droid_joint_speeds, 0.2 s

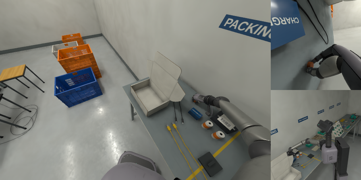R joints 80 52 76 58 -49 -31 -87, 639 -313 13, 37 -21 -90, 50 86 1, 7, tips 12 25 105, 13 52 106, 6 37 62, -8 34 55. Torso joints 753. Base. Camera 124 21 621, 61 19 -77, 30 -95 0

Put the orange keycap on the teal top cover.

[0.00, 0.00, 0.00, 0.01, 0.00, 0.00, 0.01, 1.00, -0.001, 0.022, -0.008, 0.000, -0.022, -0.008, 0.000, 0.000, -0.015, 0.000, 0.001, -0.010, 0.000, 0.000, 0.000, 0.00]
